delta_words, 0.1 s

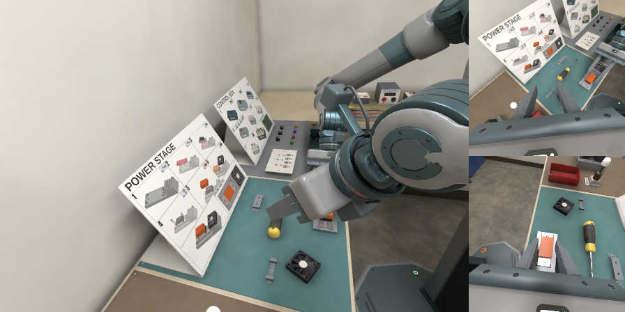R 216 510 514, -19 78 -59, -95 0 31, 44. L 63 294 310, -32 76 56, 86 0 50, 51. Camera 556, -5 51 86, 99 10 0

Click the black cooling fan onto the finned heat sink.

R left 1 up 14 near 1 tipaway 0 L right 0
